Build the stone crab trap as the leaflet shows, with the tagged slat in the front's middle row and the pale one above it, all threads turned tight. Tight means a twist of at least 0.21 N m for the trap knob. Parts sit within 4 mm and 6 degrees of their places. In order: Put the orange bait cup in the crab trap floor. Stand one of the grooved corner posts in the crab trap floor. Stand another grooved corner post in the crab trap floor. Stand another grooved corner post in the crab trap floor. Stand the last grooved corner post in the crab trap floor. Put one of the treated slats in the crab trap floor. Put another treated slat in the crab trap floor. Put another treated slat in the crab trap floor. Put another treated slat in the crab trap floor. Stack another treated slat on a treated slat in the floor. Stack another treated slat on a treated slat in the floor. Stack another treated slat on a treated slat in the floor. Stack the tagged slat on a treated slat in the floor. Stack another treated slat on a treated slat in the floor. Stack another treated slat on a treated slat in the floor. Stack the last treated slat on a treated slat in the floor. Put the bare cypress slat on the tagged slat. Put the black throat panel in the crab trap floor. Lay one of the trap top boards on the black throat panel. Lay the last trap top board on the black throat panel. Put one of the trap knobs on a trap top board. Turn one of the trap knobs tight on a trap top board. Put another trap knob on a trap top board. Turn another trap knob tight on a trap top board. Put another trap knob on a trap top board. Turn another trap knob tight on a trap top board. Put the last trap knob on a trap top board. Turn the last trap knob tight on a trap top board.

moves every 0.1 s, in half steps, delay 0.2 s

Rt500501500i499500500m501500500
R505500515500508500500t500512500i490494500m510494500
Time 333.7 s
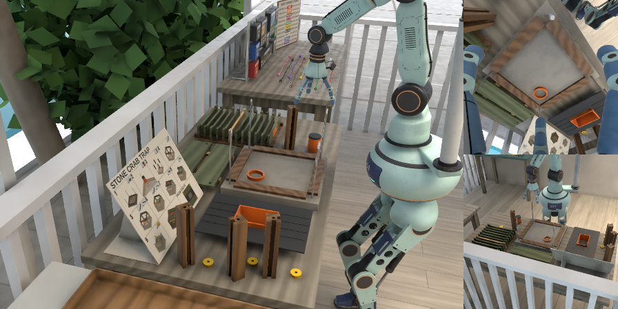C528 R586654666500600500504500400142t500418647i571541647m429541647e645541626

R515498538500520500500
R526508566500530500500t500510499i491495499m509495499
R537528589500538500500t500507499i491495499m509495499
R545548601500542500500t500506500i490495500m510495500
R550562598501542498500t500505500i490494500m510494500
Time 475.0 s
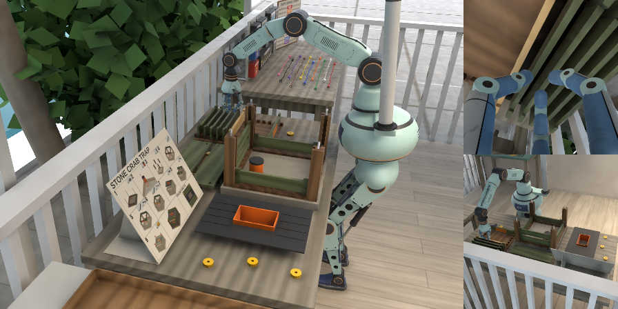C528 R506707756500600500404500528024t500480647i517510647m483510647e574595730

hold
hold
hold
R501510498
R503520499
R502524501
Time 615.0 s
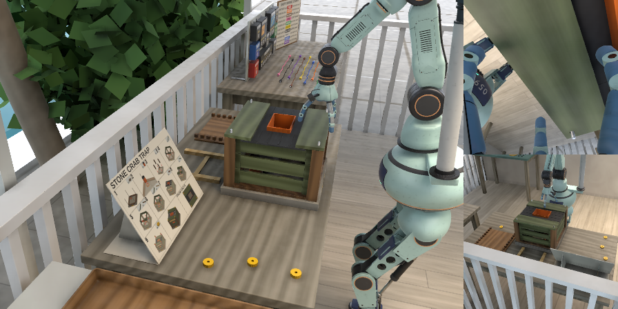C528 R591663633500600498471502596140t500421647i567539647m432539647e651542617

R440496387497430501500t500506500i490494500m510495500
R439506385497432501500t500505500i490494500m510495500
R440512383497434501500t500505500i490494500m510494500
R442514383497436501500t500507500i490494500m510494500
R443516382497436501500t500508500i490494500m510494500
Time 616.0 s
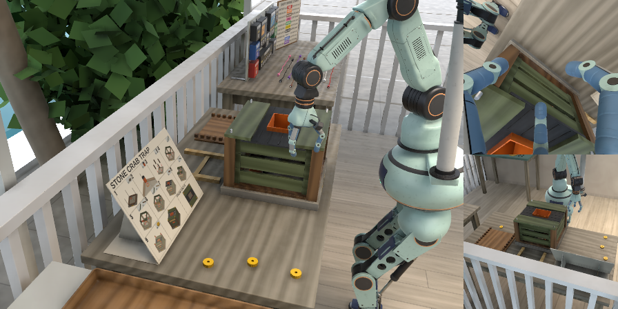C528 R562665572501600500400501503074t500449647i536521647m463521647e628551601

R474538377497434501500t500512500i495498500m505497500
R483540376497434501500t500512500
R490546374497434501500t500502499i496497499m505497499
R497554379497434501500t500507498i489493496m512493496
R503562386499434502500t500504499i497498499m504498499
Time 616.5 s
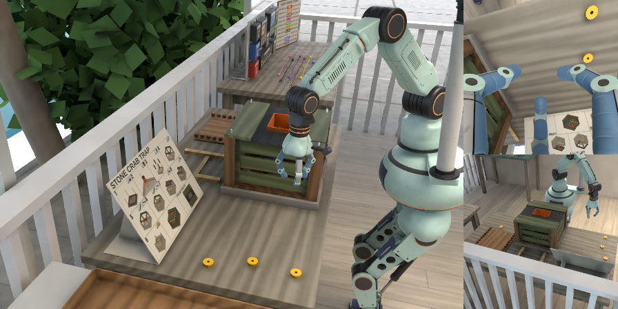C528 R555674538501600500417501444050t500465647i527516647m472516647e615565583

R506574395499430502500t500511498i491495497m509495497
R507588404497426501500t500500501i503502501m497502501
R506604419497424501500t500499501i506503502m494503502
R504614439497426501500m492504502
R502622460497430501500
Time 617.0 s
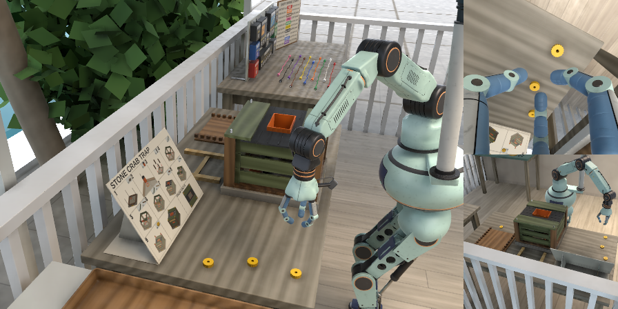C528 R556693509501600501470501405035t500471646i521512645m480512645e609584563

R503620475497436501500
R502596490499458502500
R501570498499478502500
R499536502
R499514502
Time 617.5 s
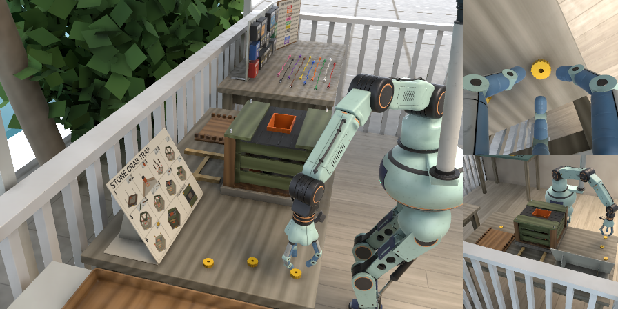C528 R557722501500600501522501402045t500469646i527515646m473515646e605607552

hold
hold
R499510497
R498520495
R498524495
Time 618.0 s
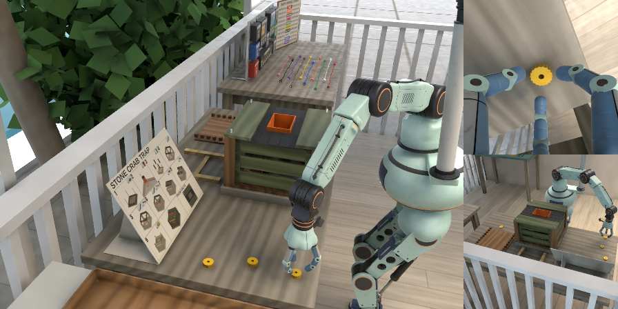C528 R556725501499600500524500403045t500469646i527515646m473515646e604610552

R499522497
R500520500
R500518500
R500512500
hold
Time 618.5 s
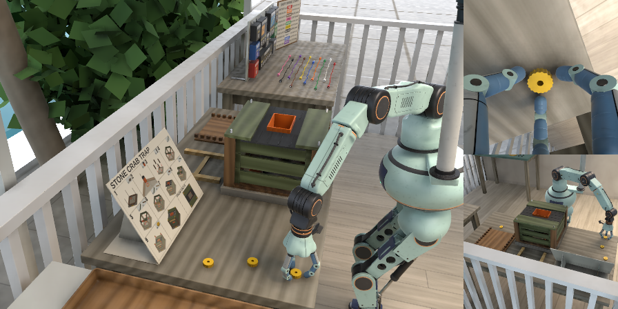C528 R556731500500600500524500403045t500469646i527515646m473515646e604615551

hold
Rt500505500i495498500m505498500
Rt500511500i490494500m510495500
Rt500511500i490494500m510495500
Rt500511500i490494500m510494500
Rt500501499i497499499m502498499
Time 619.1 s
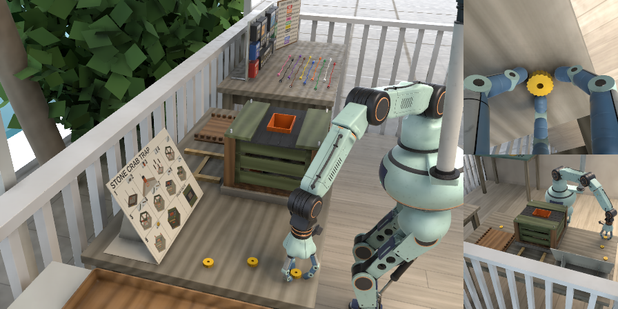C528 R556732500500600500524500403037t500474646i523513647m477513646e604616550

Rt500506497i491495495m509495495
Rt500511493i484491490m515491490
Rt500513493i483491490m517490490
R500498500t500512494i484492491
R500484500
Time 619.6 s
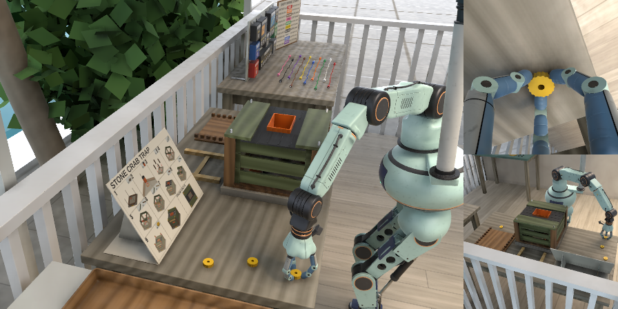C528 R556732500500600500524500403026t500479646i519510646m481511646e604616550

R500472500i485492492
R500466500
R500470500501500498500
R500480500
R500494500
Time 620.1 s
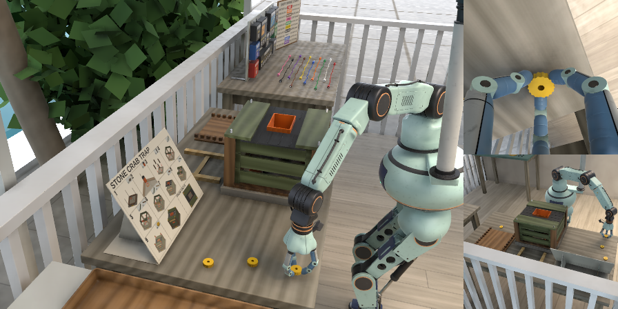C528 R556727501499600500524500403026t500480645i518510646m481511646e604612551

hold
hold
R501478513500492500500
R504452529500484500500
R507428550500476500500
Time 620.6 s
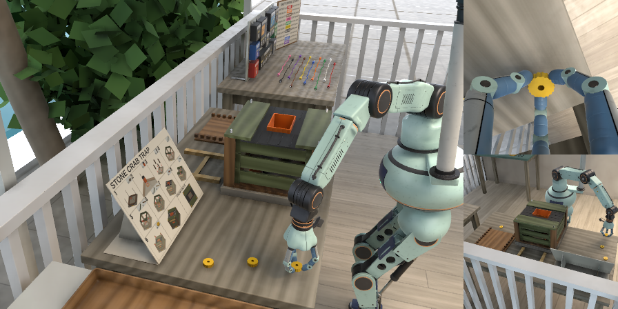C528 R556724501500600501525500403026t500480645i518510646m481511646e604611551

R511414566500470500500
R512406575501468498500
R513408578501466498500i484493492
R513408582501466498500
R515410585503466499500
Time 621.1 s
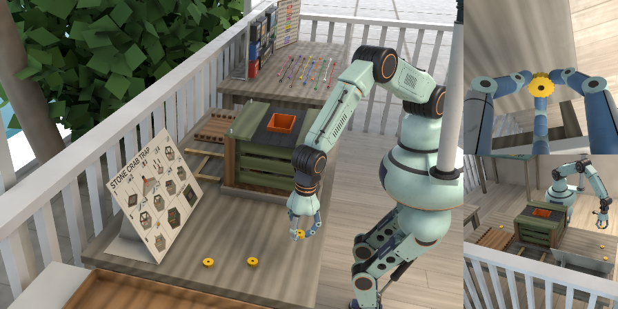C528 R558703517499600500548500412026t500480645i518510646m481511646e607588562

R516414586503466499500
R519416591503466499500
R524424595501466498500
R529430599501464496500
R531436604503464497500
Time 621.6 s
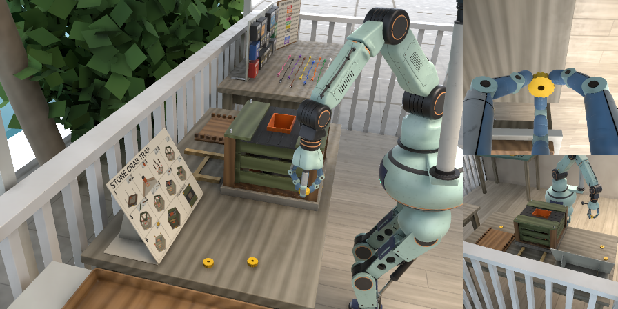C528 R563679540499600500573501432026t500480645i518510646m481511646e617565580

R535442605503464499500
R538452607501466498500
R540460608501466498500
R542464613503466499500
R542468608503466499500
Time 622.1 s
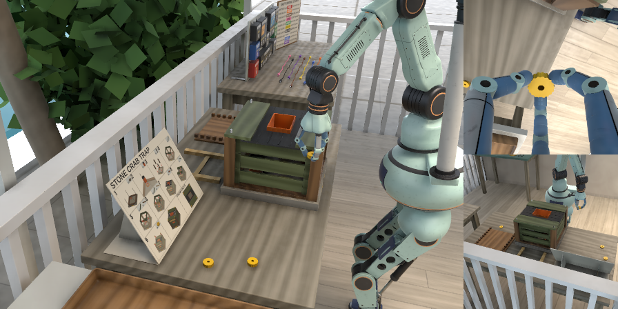C528 R572664569500600499592500460026t500480645i518510646m481511646e632550599

R540480597503466499500
R533494581503470499500
R516516547501482498500
R504534517
R499526502503500499500
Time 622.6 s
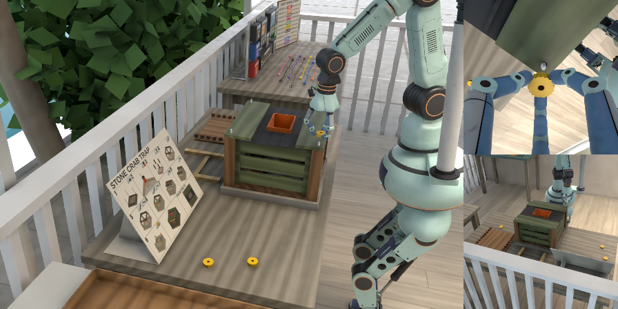C528 R583659594499600500599501488026t500480645i518510646m481511646e648542610

hold
hold
hold
R498500499500498500500
R498502499500488500500
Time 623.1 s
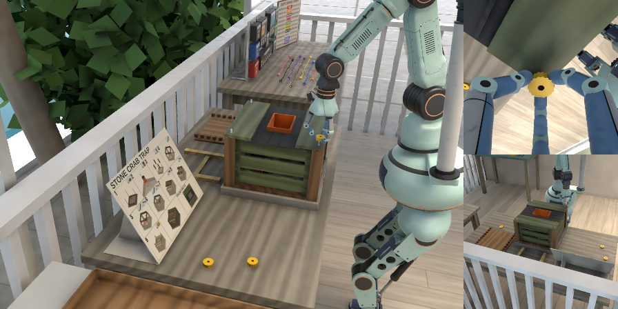C528 R583663595500600500599500489026t500480645i518510646m481511646e646543610

R498506499500480500500
R498508499500484500500
R498508499
R500508500
R502510501
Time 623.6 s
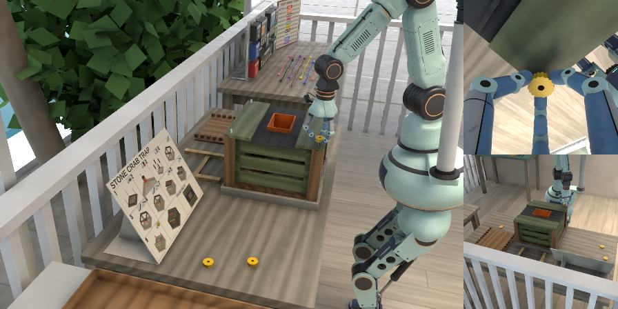C528 R582664595500600501600500500026t500480645i518510646m481511646e645543610

R500510500
R500510500
hold
hold
R500502500500550500500
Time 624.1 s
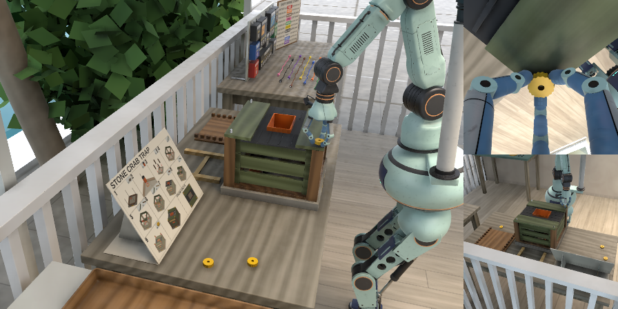C528 R582667595500600501600500500026t500480645i518510646m481510646e643544610

R500500500500598500500
R500500500500616500500
R500502500500616500500
R500500500500616500500
R500500500502618501500i484494492
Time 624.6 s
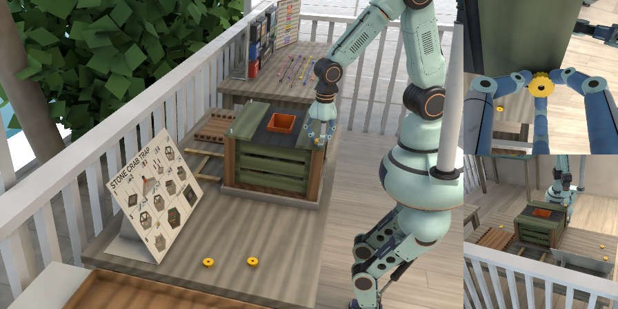C528 R582667595500600500577500436026t500480645i519510646m482511646e643544610

R498500499502616501500
R498500499500616500500
R498500499500618500500
R498500499500616500500
R498500499500616500500
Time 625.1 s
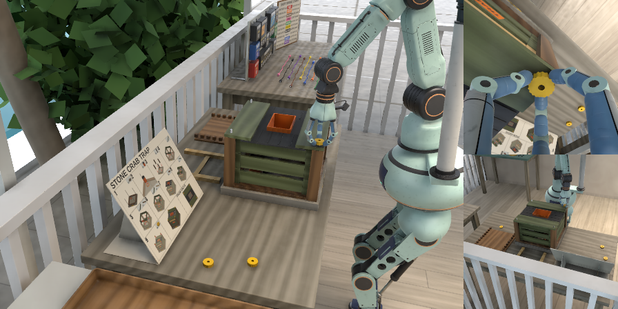C528 R582667595500600500476500403026t500480645i519510646m482511646e643544610

R498500499500616500500
R497500501502618501500i483495492
R497500501502618501500
R497500501499616502500
R497500501499618502500
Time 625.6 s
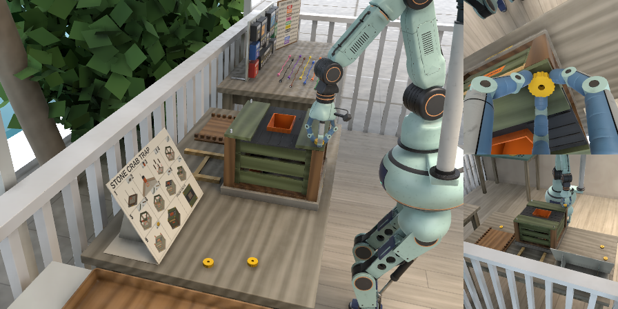C528 R583667595500600500402501478026t500480645i519510646m482511645e643544610

R497500501500618500500
R497500501500618500500
R497500503502616501500
R497500503502616501500
R499500502502618501500
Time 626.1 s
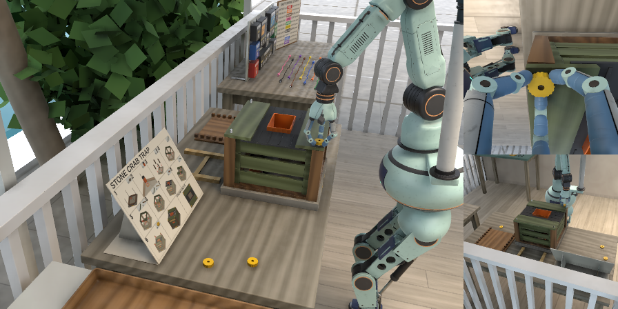C528 R582667595500600500437500578026t500479645i519510645m482511645e643544610

R499500502500616500500
R499500502500618500500
R499498502502618501500
R499498502502618501500
R501500503502610501500t500509496i487496495m512493494
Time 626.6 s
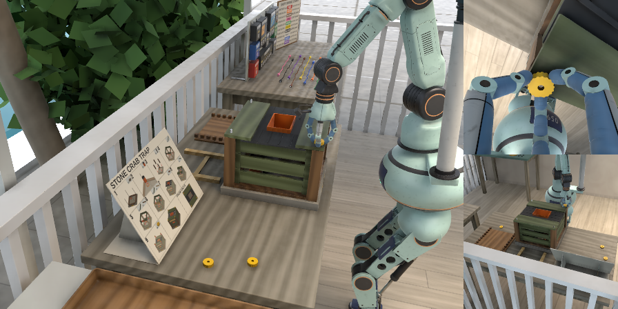C528 R582667595500600500541500591026t500479645i518510645m481511645e643544610

R502498501500564500500t500503499i496499499m504497498
R503494499500506500500t500499500i501500500m499501500
R503496499500448500500t500497500i503501500m498501500
R503498499500404500500t500495500i504502500m496502500
R502498501500386500500t500494500i505503500m495503500
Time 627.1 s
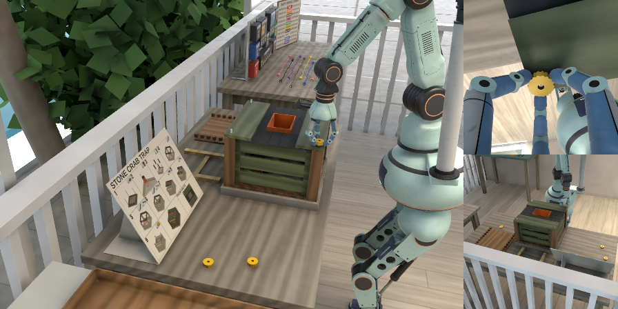C528 R582667595500600500582500558029t500477646i520511646m480511646e643544610

R500500500500384500500i504503500
R500500500500386500500m498502501
R500500500498384499500m499501501
R500500500498384499500i501501501
R500500500500386500500
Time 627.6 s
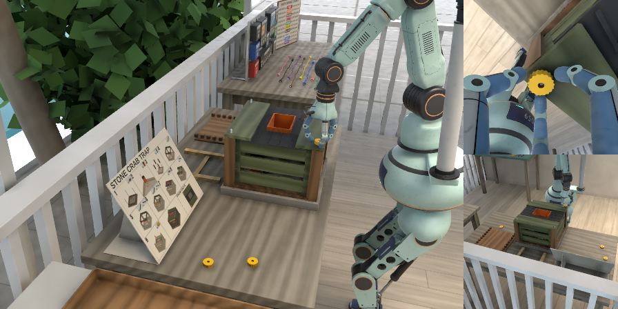C528 R583666595500600500488500599042t500471646i525514646m475514646e644544610

R500500500500386500500
R500500500500382500500
R500500500500382500500
R500500500501386498500
R500500500501386498500
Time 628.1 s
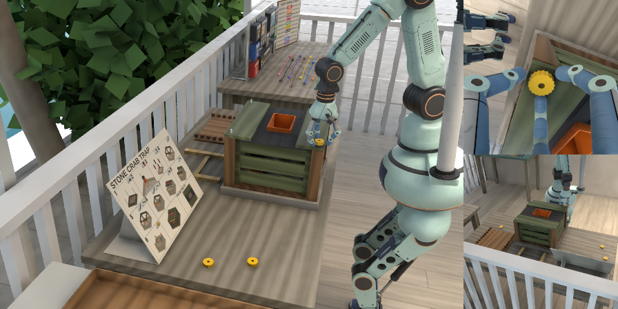C528 R583666595500600500406500534043t500471646i526515647m475515647e644544610

R498500499498384499500
R498500499498384499500
R500500500500384500500
R500500500500382500500
R500500500500384500500
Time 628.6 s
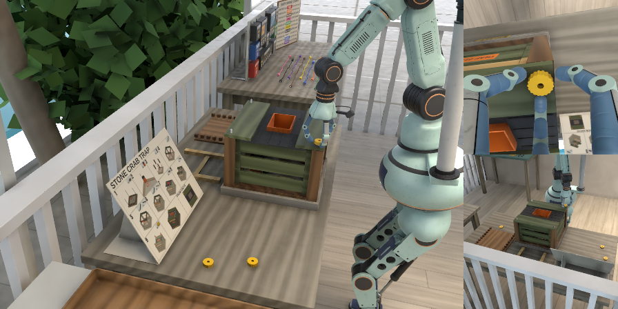C528 R582666595500600500427500432043t500471646i526515647m475515647e643544610

R500500500500386500500
R500500500500382500500
R500500500500384500500
R500500500500384500500
R500500500500386500500
